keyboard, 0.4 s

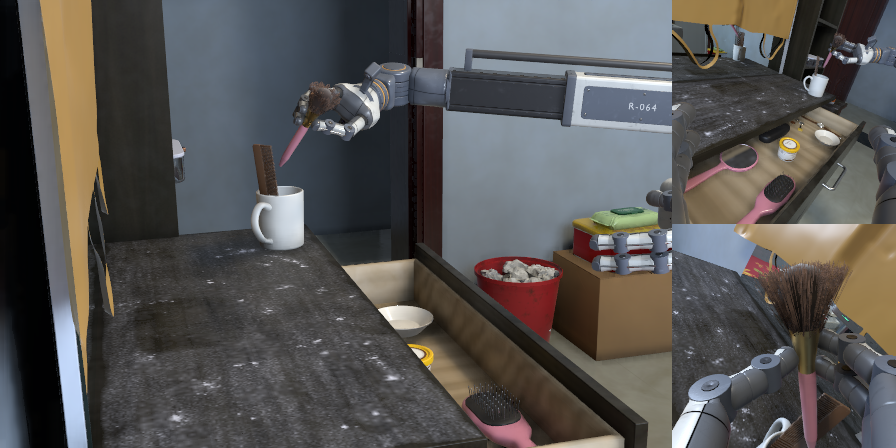R -34 212 1424, -54 17 -82, -72 -60 35, 10, tips 0 2 141, 12 31 148, -12 29 148. L 305 247 906, -78 7 63, 61 -18 77, 126, tips 0 75 145, 12 -74 147, -12 -74 147. Camera 552, -1 25 97, 100 3 0

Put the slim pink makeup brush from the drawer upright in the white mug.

R> a29 r4 w31 k20 e7 l13 x10
